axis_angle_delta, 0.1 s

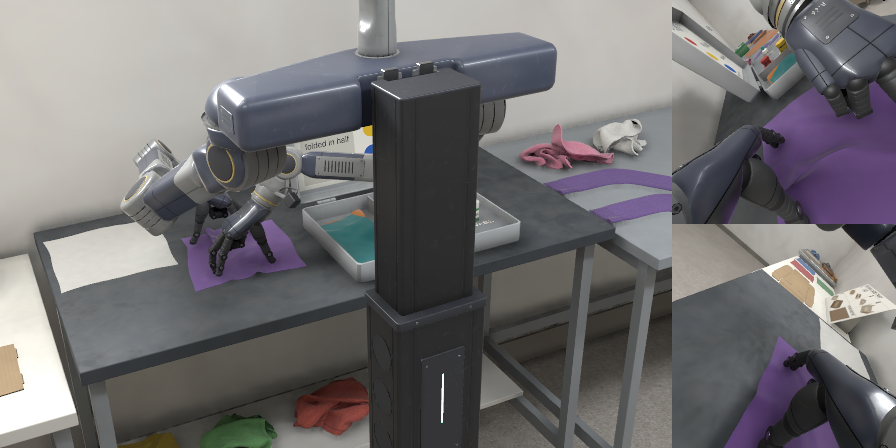R 422 119 13, 0 1 -100, 8 100 1, 96, tips 15 -12 123, 24 106 124, 6 110 125, -10 40 66, -21 39 59. L 581 123 14, 0 -3 -100, 8 100 -3, 96, tips 15 12 123, 24 -106 124, 7 -106 125, -10 -40 66, -22 -39 60. Base. Camera -1145 629 924, 81 -38 -45, -44 -90 -3

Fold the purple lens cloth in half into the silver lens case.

right position: 0.0 -0.1 -0.2; rotation: -0.94 0.35 0.03 0.4; gripper: 8.9; thumb: 0.0 0.2 0.1; index: 0.0 0.0 0.0; middle: 0.0 -0.8 0.2; ring: 0.0 0.0 0.0; little: -0.1 0.0 0.0
left position: 0.0 0.4 -0.3; rotation: -0.40 0.89 -0.23 0.1; thumb: 0.0 0.2 0.0; index: 0.0 0.1 0.1; middle: 0.0 0.0 0.0; ring: 0.0 -0.1 0.0; little: 0.0 0.0 0.0
base: 0.0 0.0 0.0
